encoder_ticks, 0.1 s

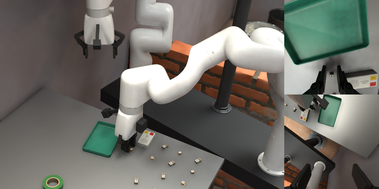R joints 37 -33 -22 122 -6 87 -19, 383 -272 230, 1 10 -99, 62 -78 -7, 89. L joints 48 22 -8 98 4 60 -46, 491 -40 30, 0 0 -100, -100 -10 0, 26. Camera 1427 664 1108, -65 -47 -60, -62 78 7
2471,1674,1801,3432,1976,3036,1826,89,2590,2297,1955,3164,2090,2736,1521,26

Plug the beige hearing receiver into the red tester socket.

2471,1674,1801,3432,1976,3036,1826,89,2589,2298,1956,3169,2091,2728,1521,26
